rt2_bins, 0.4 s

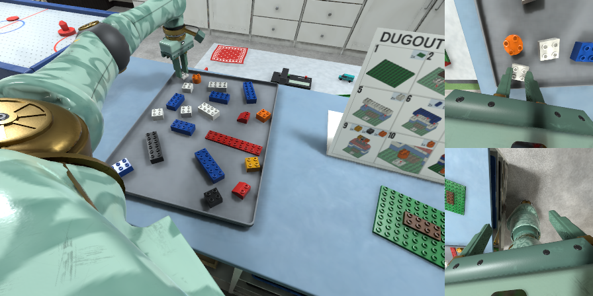R 339 -323 296, 0 0 -100, -63 -78 0, 110. L 519 669 40, 1 0 -100, -95 -30 -1, 25. Base. Head 50 51. Camera 191 58 444, 41 48 -78, 76 -65 0

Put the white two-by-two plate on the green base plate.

0 128 128 128 128 128 128 0 130 83 141 129 128 128 255 128 128 128 128 128
